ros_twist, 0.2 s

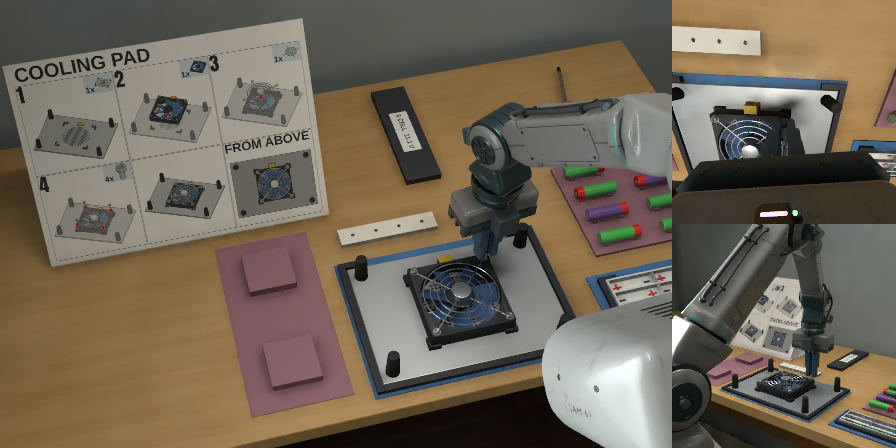R 548 211 55, 0 0 -100, 43 -90 0, 8. Base. Camera -353 355 1181, 64 5 -77, 7 -100 -1

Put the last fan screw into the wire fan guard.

twist: {linear: {x: -0.004, y: -0.001, z: -0.013}, angular: {x: 0.00, y: 0.00, z: 0.00}}
gripper: {position: 0.000}
cmd_vel: {linear: {x: 0.000, y: 0.000}, angular: {z: 0.00}}
